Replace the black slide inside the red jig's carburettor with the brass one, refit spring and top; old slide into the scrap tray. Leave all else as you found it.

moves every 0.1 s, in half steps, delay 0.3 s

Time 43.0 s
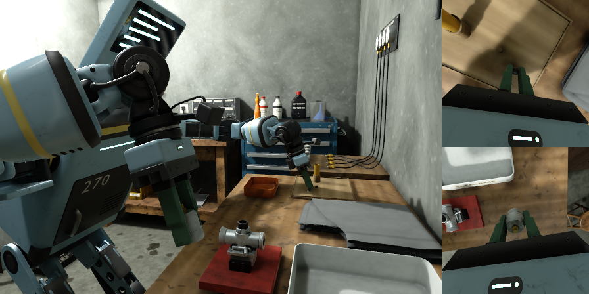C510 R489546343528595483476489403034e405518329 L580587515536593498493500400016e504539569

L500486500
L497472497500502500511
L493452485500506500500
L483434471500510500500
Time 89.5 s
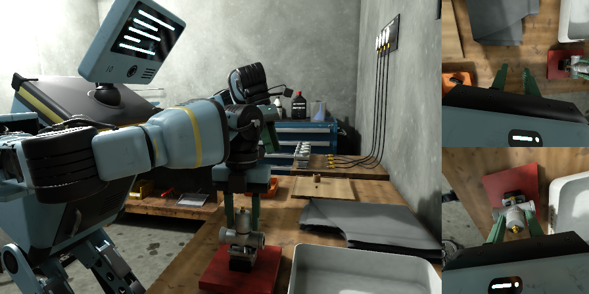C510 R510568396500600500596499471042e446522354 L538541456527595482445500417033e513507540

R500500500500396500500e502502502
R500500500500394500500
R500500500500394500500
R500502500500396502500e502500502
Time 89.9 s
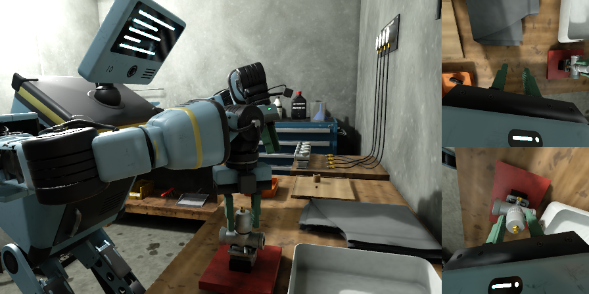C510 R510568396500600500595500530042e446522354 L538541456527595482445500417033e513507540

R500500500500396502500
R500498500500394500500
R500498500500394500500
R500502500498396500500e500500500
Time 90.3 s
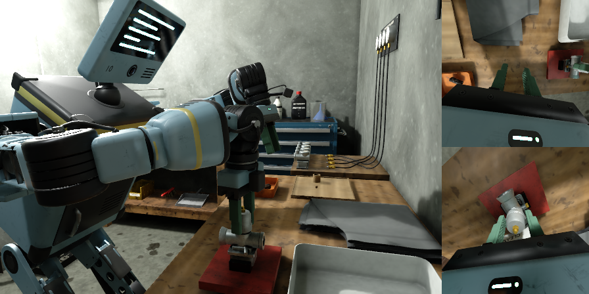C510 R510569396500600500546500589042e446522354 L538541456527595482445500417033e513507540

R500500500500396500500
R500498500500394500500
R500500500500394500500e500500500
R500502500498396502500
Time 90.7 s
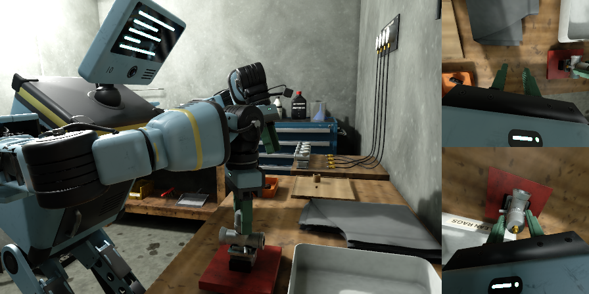C510 R510569397500600500470500595042e446523354 L538541456527595482445500417033e513507540

R500500500498396500500
R500500500500394500500e500500500
R500500500500394502500
R500500500500396502500
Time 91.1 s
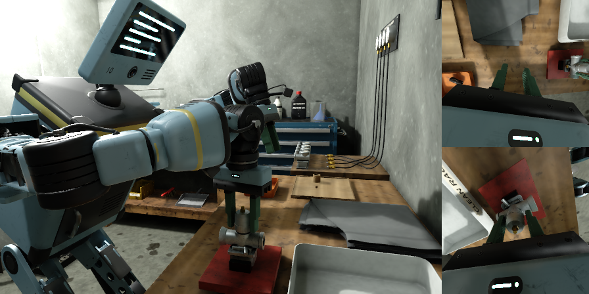C510 R510568396500600500411500546042e446523354 L538541456527595482445500417033e513507540

R500502500500396500500
R500500500500394500500e500498500
R500500500500394500500
R500498500500396500500
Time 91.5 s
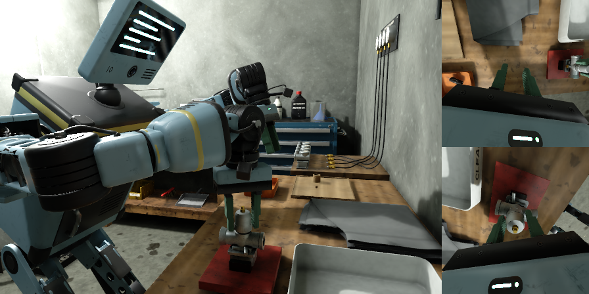C510 R510568397500600500405500470042e446524355 L538541456527595482445500417033e513507540

R500500500500396502500e498500498
R500500500498394500500
R500500500500402500500
R500500500500438500500
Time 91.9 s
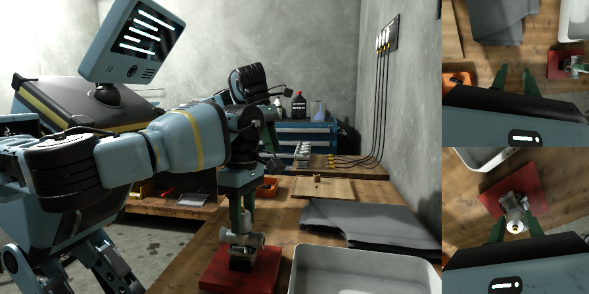C510 R510568396500600500453500412042e446525355 L538541456527595482445500417033e513507540

R502500498500478500500
R500500500
R500500500500500500483
hold
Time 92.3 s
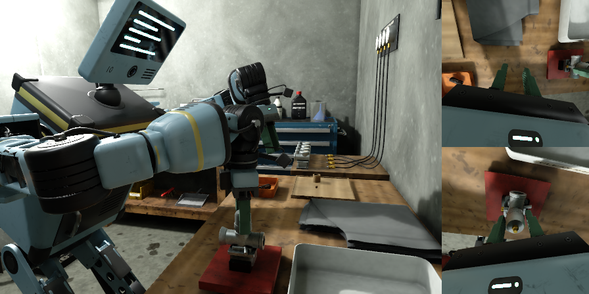C510 R510568396500600500509500400042e446525355 L538541456527595482445500417033e513507540

R500500500
R500500500500502500500
R500500500500508500500
R500500500500546500500e500496500
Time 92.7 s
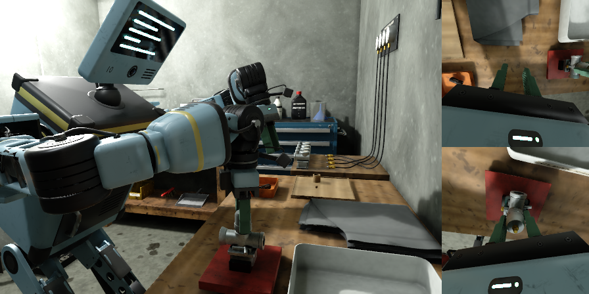C510 R510568396500600500509500400035e446525355 L538541456527595482445500417033e513507540

R500500500500588500500
R500500500500608500500e498494498
R500500500500610498500
R500500500500612498500
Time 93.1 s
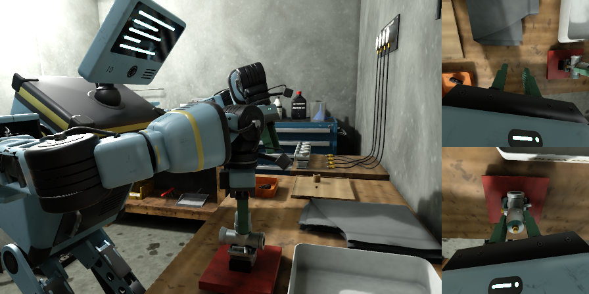C510 R510568397500600500486500401034e446525355 L538541456527595482445500417033e513507540

R500500500500612500500
R500500500500610500500e500496502
R500500498500610498500
R500500498500612498500e500494500
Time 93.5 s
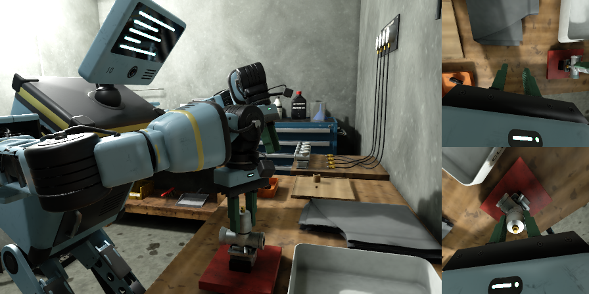C510 R510569397500600500417500444034e446524355 L538541456527595482445500417033e513507540

R500500498500612498500
R500500498500612498500
R500500498500612498500e497498497
R500500500500612498500
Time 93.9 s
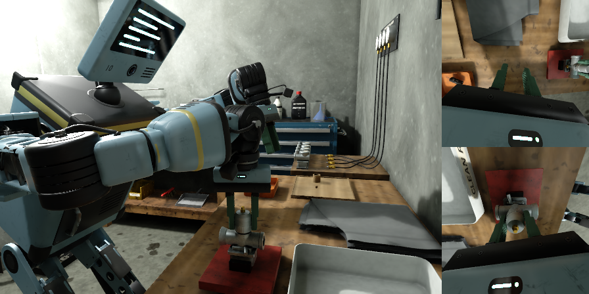C510 R510569397500600500403500523034e446524355 L538541456527595482445500417033e513506540

R500500498500612498500e500494500
R500500498500610500500
R500500498500610500500e500494500
R500500500500612498500
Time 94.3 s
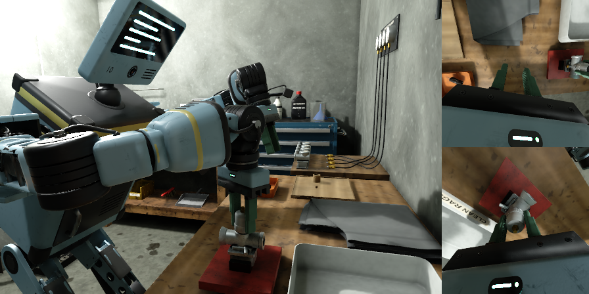C510 R510569397500600500451500587034e446524354 L538541456527595482445500417033e513507540

R500500500500612498500
R500500500500612500500e498494498
R500500500500612500500
R500500500500610498500
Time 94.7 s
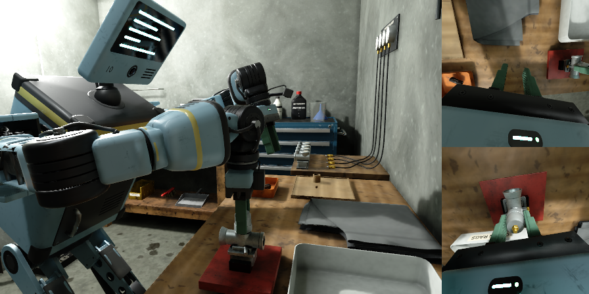C510 R510569396500600500532500595034e446523354 L538541456527595482445500417033e513507540

R500500500500610498500e498498498
R500500500500612500500
R500500500500612498500e500492502
R500500500500612498500
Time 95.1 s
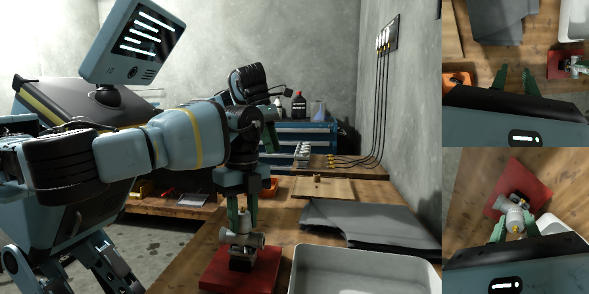C510 R510569396500600500591500541034e446522354 L538541456527595482445500417033e513507540

R500500500500604498500
R500500500500564498500
R500500500500524498500
hold
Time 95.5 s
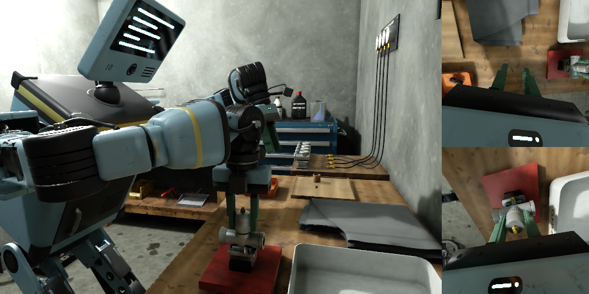C510 R510569396500600500592500461034e446521355 L538541456527595482445500417033e513506540

hold
R500500500500500500510
R500500500500500500507
hold
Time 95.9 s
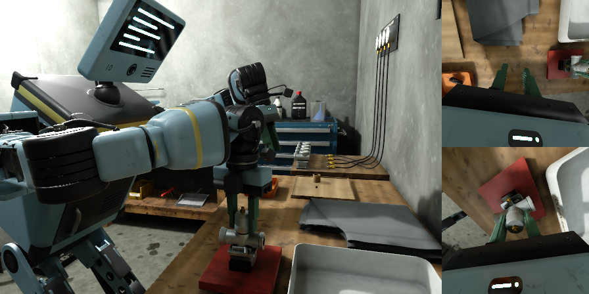C510 R510569396500600500583500444034e446522355 L538541456527595482445500417033e513506540

hold
R500500500500492498500
R500500500500454500500e500492500
R500500500500412500500
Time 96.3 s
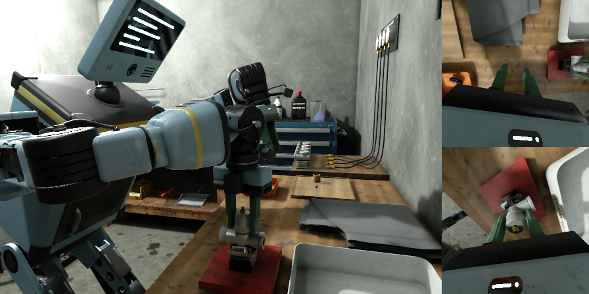C510 R510569397500600500583500444041e446522355 L538541456527595482445500417033e513506540

R500498500500392500500
R500498500500388502500
R500502500500388502500e500502500
R500502500500390500500
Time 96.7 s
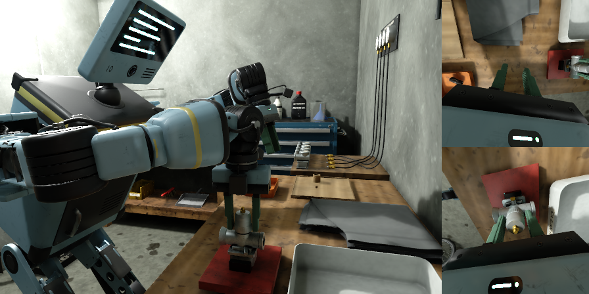C510 R510569397501600500599499484041e446521354 L538541456527595482445500417033e513507540

R500500500500390500500
R500500500500388500500
R500500500498388500500e500500500
R500500500498388502500
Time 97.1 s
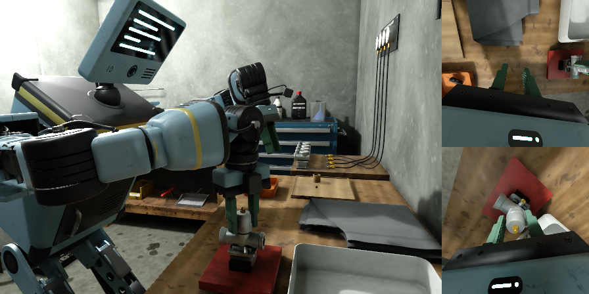C510 R510569396500600500579499562041e446522354 L538541456527595482445500417033e513507540

R500498500500390502500
R500500500500390500500e500498500
R500502500500390500500
R500500500500388500500
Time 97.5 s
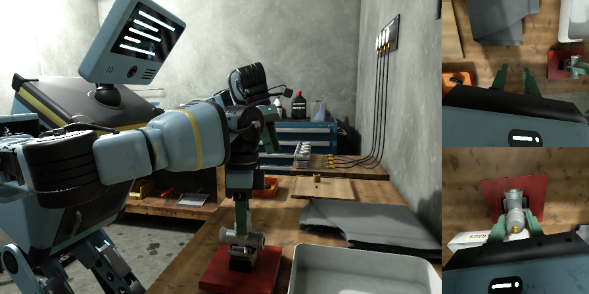C510 R510569397500600500507500600041e446523354 L538541456527595482445500417033e513507540

R500500500500388502500
R500500500498388502500e503498503
R500500500500390500500
R500500500500390500500
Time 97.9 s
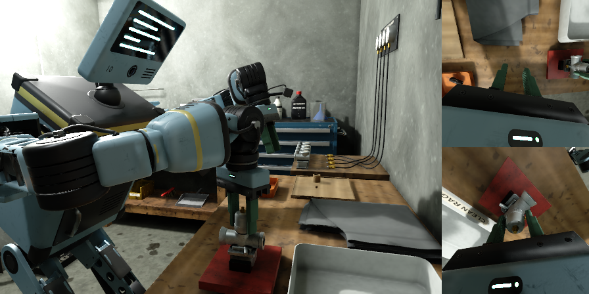C510 R510569396500600501431500573041e446524354 L538541456527595482445500417033e513507540

R500500500500388500500e502500502
R500500500500388500500
R500500500500390500500
R500500500500390502500e498500498
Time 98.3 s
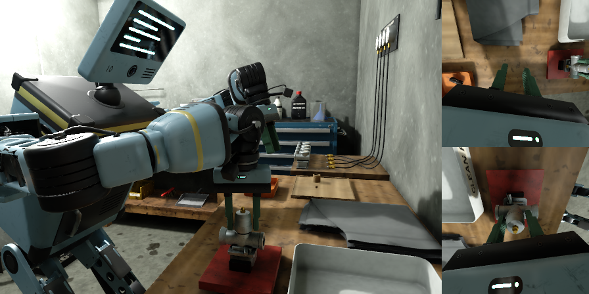C510 R510569397500600500400500498041e446524355 L538541456527595482445500417033e513507540

R500500500498388500500
R500500500500388500500
R500500500500388502500e498500498
R500500498500396500500
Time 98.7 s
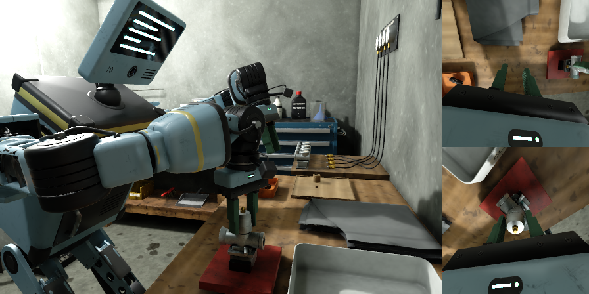C510 R510569396500600500434500425041e446524355 L538541456527595482445500417033e513507540

R500500500500436500500
R500500500500478500500
hold
R500500500500500500483
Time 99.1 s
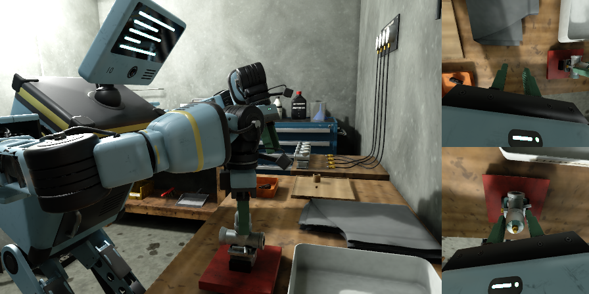C510 R510569396500600500505500400041e446524354 L538541456527595482445500417033e513507540

hold
hold
hold
R500500500500508500500
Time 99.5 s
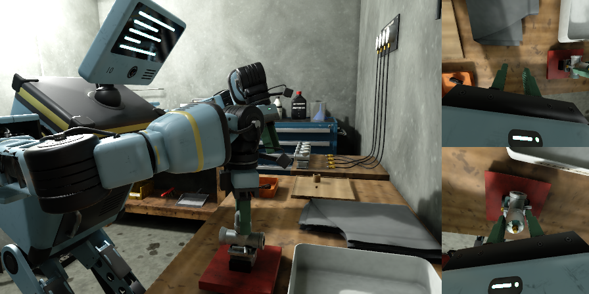C510 R510569396500600500509500400035e446525354 L538541456527595482445500417033e513507540

R500500500500546500500
R500500500500588500500e500496502
R500500500500608500500
R500500500500610500500
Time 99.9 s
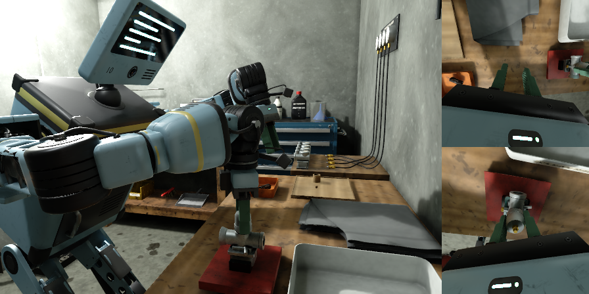C510 R510569397500600500502500400034e446525355 L538541456527595482445500417033e513507540

R500500500500610498500e500498498
R500500500500612498500
R500500500500612500500e500494500
R500500500500610500500
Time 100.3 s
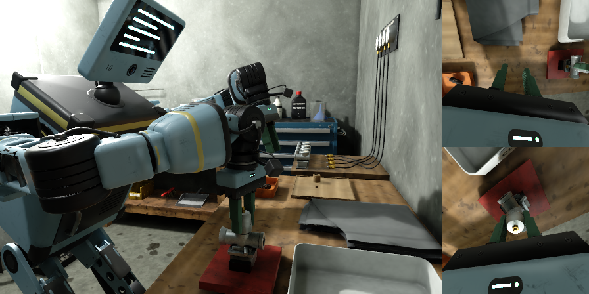C510 R510569397500600500431500428034e446525355 L538541456527595482445500417033e513506540

R500500500500610498500
R500500500500612498500e500498500
R500500498500612498500
R500500500500612498500
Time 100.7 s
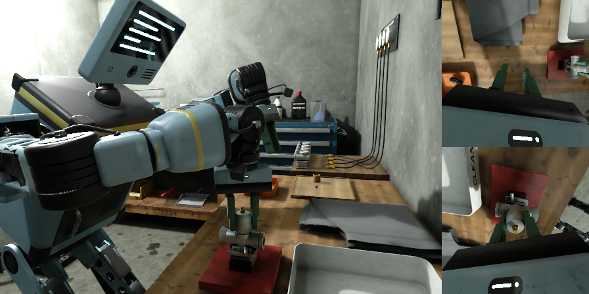C510 R510569397500600500400500502034e446524355 L538541456527595482445500417033e513507540

R500500500500612498500e500496500
R500500500500610498500
R500500500500612498500
R500500498500612498500e497494497
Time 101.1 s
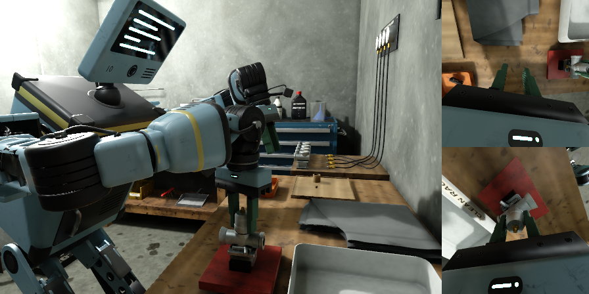C510 R510569397499600500434499575034e446524355 L538541456527595482445500417033e513507540

R500500500500612498500
R500500500498612498500
R500500500500610498500e500496500
R500500500500610498500
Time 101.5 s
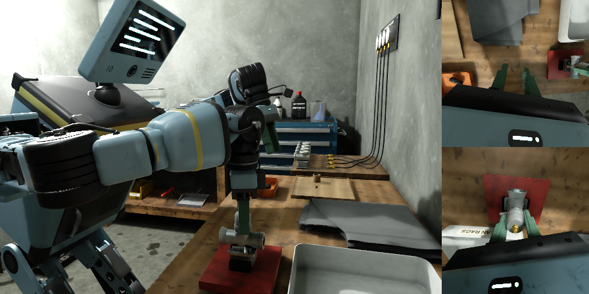C510 R510569397500600501511499599034e446523354 L538541456527595482445500417033e513507540

R500500500500612500500
R500500500500612500500e498494498
R500500500500612498500
R500500500500612498500
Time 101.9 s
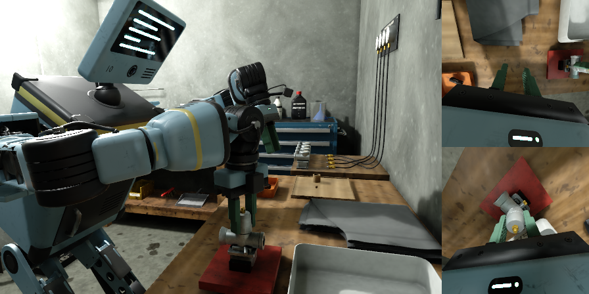C510 R510569396500600500581500559034e446523354 L538541456527595482445500417033e513507540

R500500500500612498500e498496498
R500500500500604498500
R500500500500564498500
R500500500500524498500
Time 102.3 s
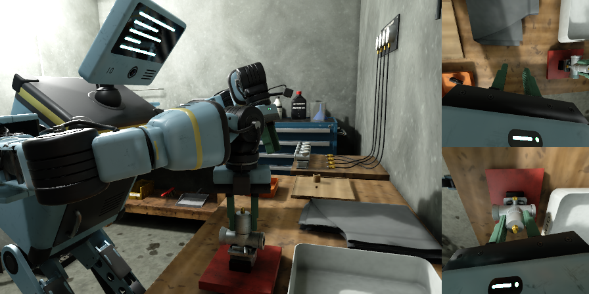C510 R510569396500600500598500480034e446522354 L538541456527595482445500417033e513507540

hold
hold
R500500500500498498510
R500500500500498498508
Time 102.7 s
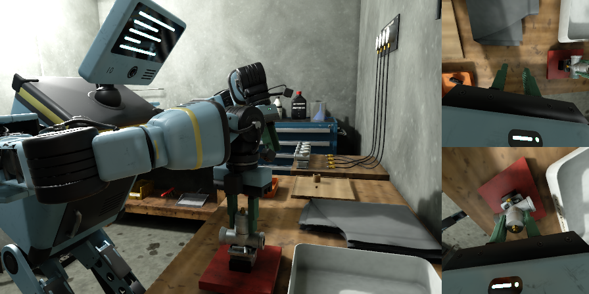C510 R510569396500600500582500443034e446522354 L538541456527595482445500417033e513507540

hold
hold
R500500500500494500500
R500500500500458500500
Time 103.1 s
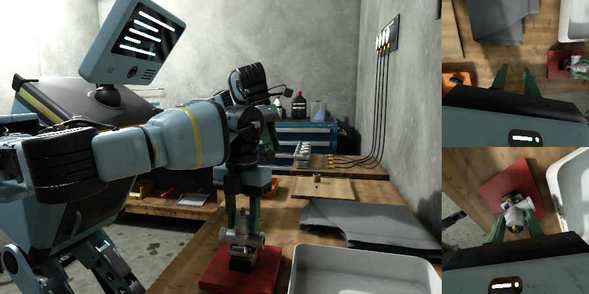C510 R510569397500600500583500444042e446522354 L538541456527595482445500417033e513507540

R500500500500420502500e500496502
R500500500498402502500
R500500500500400500500
R500504500500398500500
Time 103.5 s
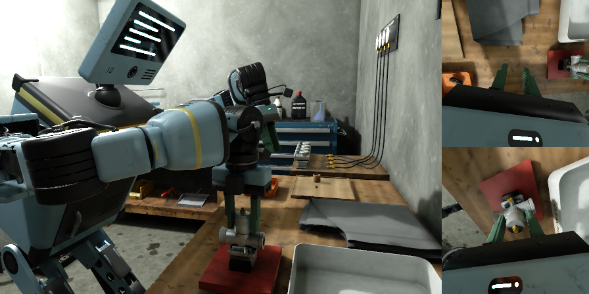C510 R510569397500600500593500463042e446522354 L538541456527595482445500417033e513507540

R502500498500398500500
R500500500500398502500e500498500
R500500500500398502500
R500498500500398500500
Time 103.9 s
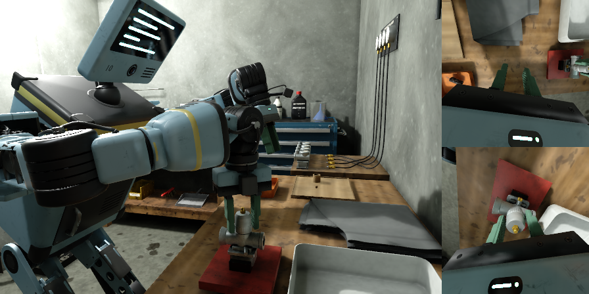C510 R510569396501600500593499536042e446522354 L538541456527595482445500417033e513507540

R500498502500398500500
R500500500498400500500e500496502
R500500500498400500500
R500500500500398500500
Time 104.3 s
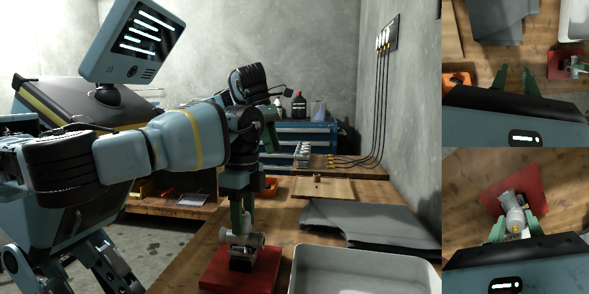C510 R510569396500600501542499591042e446523354 L538541456527595482445500417033e513507540

R498504500500398502500
R500500500500398502500
R500498500500398500500e502496502
R500500500500398500500
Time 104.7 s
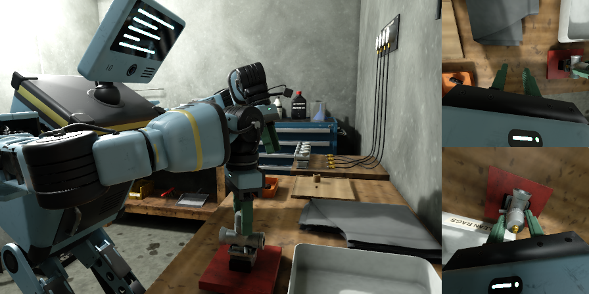C510 R510569397500600500469500595042e446523354 L538541456527595482445500417033e513506540

R500500500500406500500
R500500500500440500500
hold
hold
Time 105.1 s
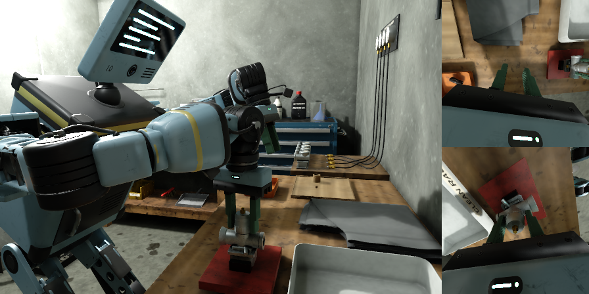C510 R510569396500600500412500548042e446524354 L538541456527595482445500417033e513507540

R500500500500500500483
hold
hold
hold
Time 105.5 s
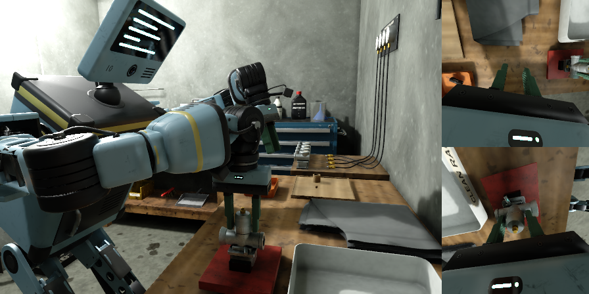C510 R510569396500600500405500531042e446524354 L538541456527595482445500417033e513507540

R500500500500508500500
R500500500500542500500
R500500500500580500500e500494500
R500500500500598500500
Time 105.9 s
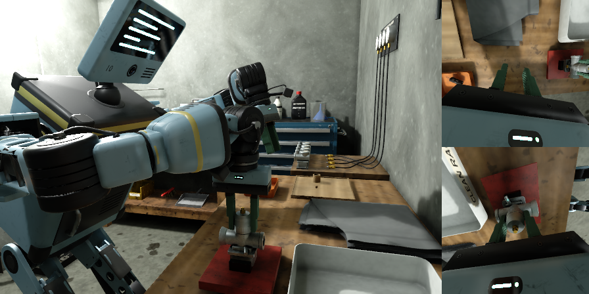C510 R510569396500600500405500532035e446524354 L538541456527595482445500417033e513507540

R500500500500600500500
R500500500500602500500e500496500
R500500500500602498500
R500500500500600498500
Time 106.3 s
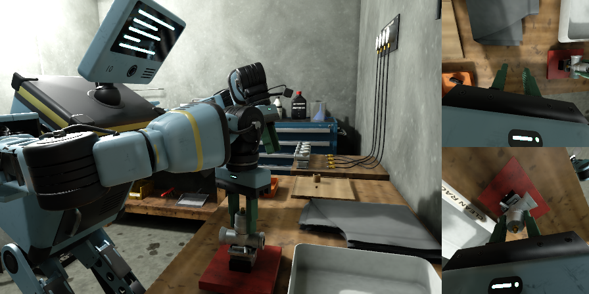C510 R510569396500600500438500579035e446524354 L538541456527595482445500417033e513507540

R500500500500600500500e500496500
R500500500500602500500
R500500500500602498500
R500500500500600498500e500496500
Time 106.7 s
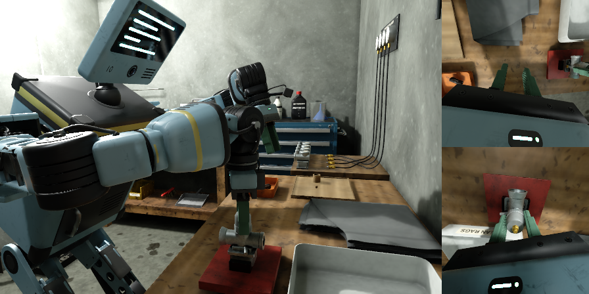C510 R510569397500600500509500600035e446524354 L538541456527595482445500417033e513507540

R500500500500598500500
R500500500500580500500
R500500500500562498500
R500500498500554498500e500494500
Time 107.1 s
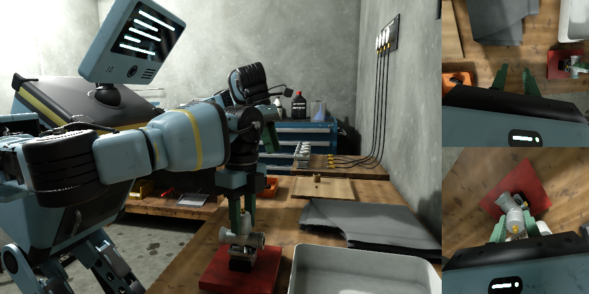C510 R510569397500600500574500567035e446523354 L538541456527595482445500417033e513507540

R500500498500552500500
R500500498500552500500
R500500500500548498500
R500500500500530500500
